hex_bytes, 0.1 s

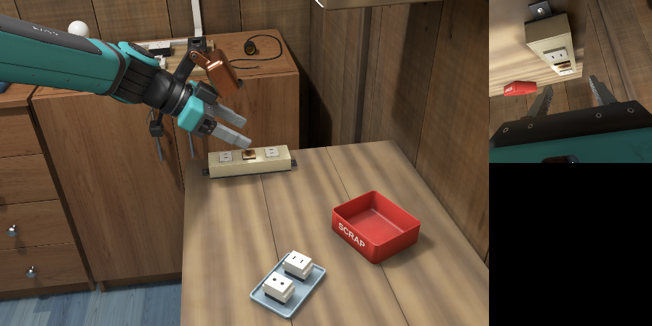R -33 411 735, 80 60 9, -11 -1 99, 70. Camera 1290, -3 55 84, 100 6 0

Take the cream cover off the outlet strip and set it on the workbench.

8008008008008008005D1
